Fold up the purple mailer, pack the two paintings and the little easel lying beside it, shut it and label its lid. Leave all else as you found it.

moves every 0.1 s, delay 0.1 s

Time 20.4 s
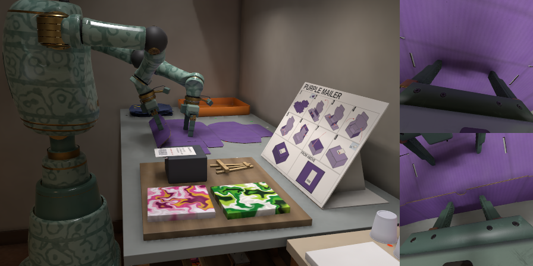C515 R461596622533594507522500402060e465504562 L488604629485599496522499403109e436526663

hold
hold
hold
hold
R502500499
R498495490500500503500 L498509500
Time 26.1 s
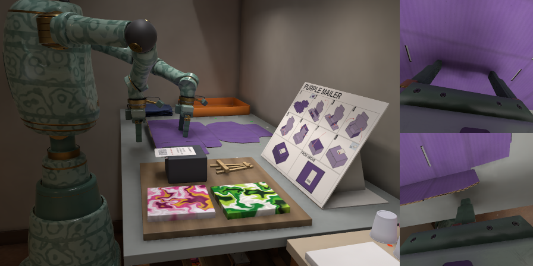C515 R446597573500600500523500403000e462501515 L483604627487599496523499403110e435527671

R540493503e498498495
R541490509e502494504
R538488518
R530491528
R521495535
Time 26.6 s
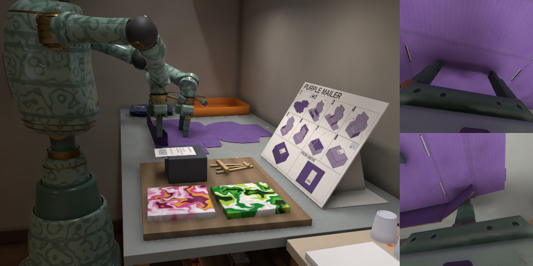C515 R467592579500600500523501403000e462499517 L483604627486599496523499403110e436527670

R509499540
R497502541
R484504537
R476505531
R475505521
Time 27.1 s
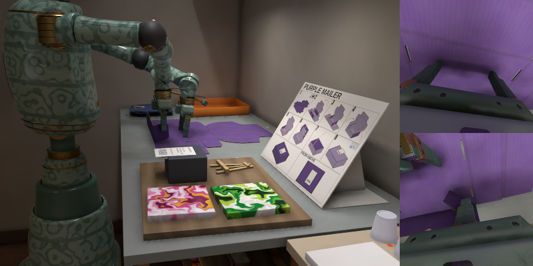C515 R465593599500600500523500403000e467501536 L483604627486599496523499403110e436527670

R480503512
R489502505
R497499501 L499507499
R502489499 L498501499
R505478497 L495494501
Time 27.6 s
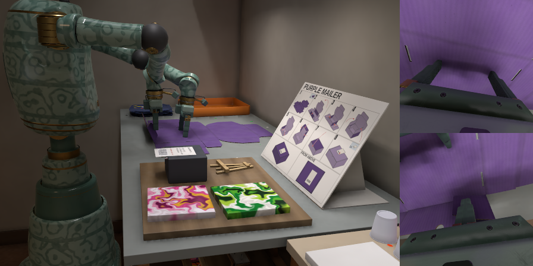C515 R458593604500600500523500403000e467503542 L483604627486599496523499403110e436527670

R512470492 L486489505501500498500
R520468487 L476487510502500495500
R532479480 L468495513502500492500
R544492474 L466504513502500491500
R549499471 L475509510501500494500
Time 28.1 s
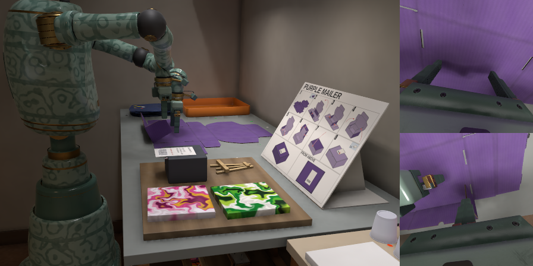C515 R470580597500600501523501403000e467493534 L472601632495600499523500403110e433526685

R549501470 L486510505501500497500e490510512
R548507471 L493511502
R547515474499500499500 L497511500500500500500
R546523477 L499509501
R545529479
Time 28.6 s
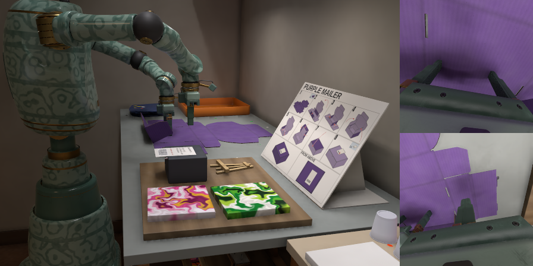C515 R497584582499600501523501403000e465495526 L467604633500600499523499403109e428529693

R542533481
R536534484
R524531490
R513526495
R505519499
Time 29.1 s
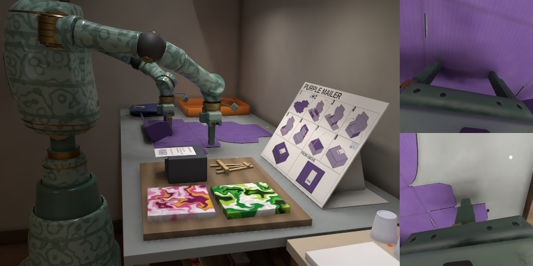C515 R515601573499600501523501403000e466509534 L467604633500600499523499403109e428529693

R501514501
R500508501
hold
hold
R498503506500501500500 L499508500
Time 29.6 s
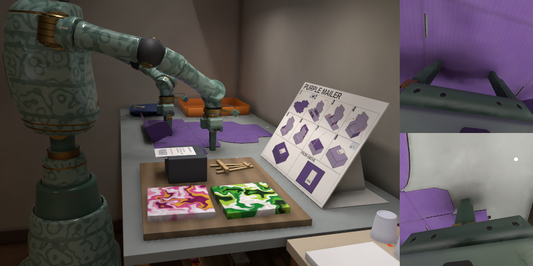C515 R515605573500600500523500403000e465514536 L467604633500600499523499403109e428529692

R495502512500502500500 L500509499
R493502516
R494502514
R497502508
R499501503
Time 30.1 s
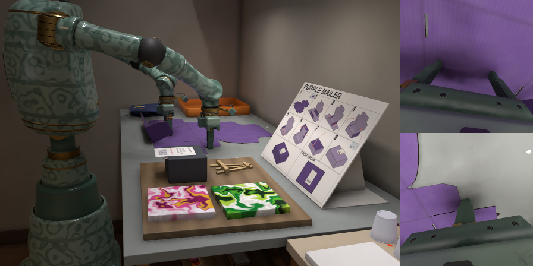C515 R513605578500600500521500402000e465513538 L467604633500600499523499403109e428529692

R500499502
R500495502
R500490502
R500488503
R500488504
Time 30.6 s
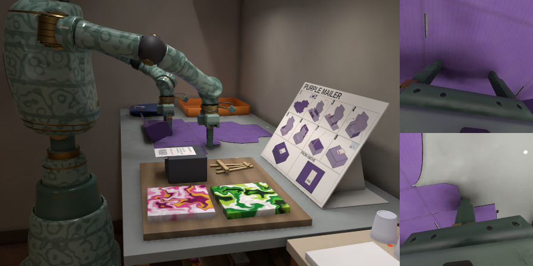C515 R513603578500600500521500402000e466512537 L467604633500600499523499403109e428529692

R499487505
R498481510
R497476515
R495475525
R494479533
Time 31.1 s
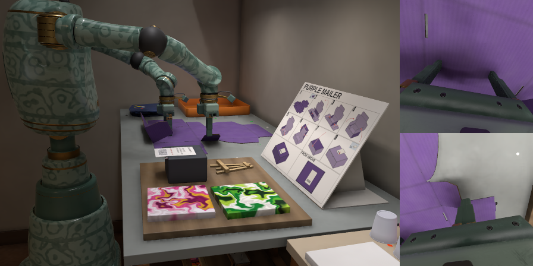C515 R512592583500600500521499402000e467505537 L467604633500600499523499403109e428529692

R492488540
R491499542
R493505540 L499509499
R493513537
R494522532
